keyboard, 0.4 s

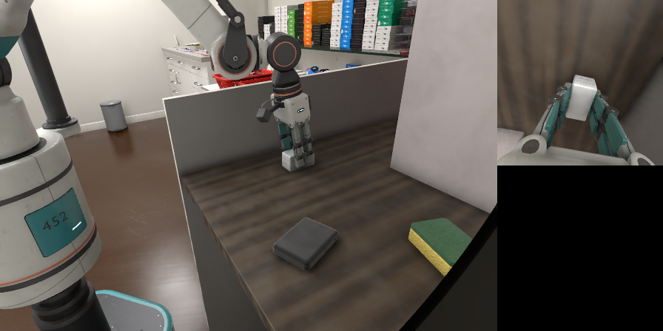R 104 313 679, 16 98 8, -44 -1 90, 40. Camera 1163, -3 45 89, 100 7 0

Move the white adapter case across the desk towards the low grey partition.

> z37
